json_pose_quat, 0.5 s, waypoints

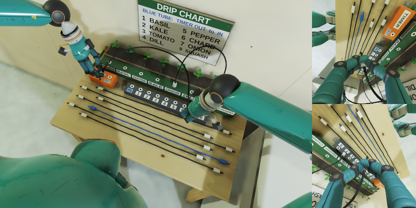R 424 -151 936, 11 22 -97, -84 54 3, 0, tips 0 -8 145, 12 -1 143, -12 15 147. L 452 212 945, -2 -38 -93, 95 29 -13, 0, tips 0 10 145, 12 2 142, -12 -13 147. Base. Camera 91 -140 1567, 45 15 -88, 38 -92 3
{"right": {"position": [0.424, -0.151, 0.936], "rotation": [0.102, -0.473, 0.873, 0.070], "gripper": 0.000, "thumb": [0.000, -0.008, 0.145], "index": [0.012, -0.001, 0.143], "middle": [-0.012, 0.015, 0.147]}, "left": {"position": [0.452, 0.212, 0.945], "rotation": [0.105, 0.575, 0.795, -0.160], "gripper": 0.000, "thumb": [0.000, 0.010, 0.145], "index": [0.012, 0.002, 0.142], "middle": [-0.012, -0.013, 0.147]}, "base": [0.000, 0.000, 0.000]}

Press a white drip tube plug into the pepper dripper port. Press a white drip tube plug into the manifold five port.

{"right": {"position": [0.500, -0.100, 0.896], "rotation": [0.282, -0.389, 0.872, 0.091], "gripper": 0.001, "thumb": [0.000, 0.016, 0.130], "index": [0.012, -0.016, 0.135], "middle": [-0.012, -0.015, 0.132]}, "left": {"position": [0.567, 0.156, 0.922], "rotation": [0.276, 0.518, 0.788, -0.183], "thumb": [0.000, -0.012, 0.132], "index": [0.012, 0.011, 0.136], "middle": [-0.012, 0.015, 0.132]}}
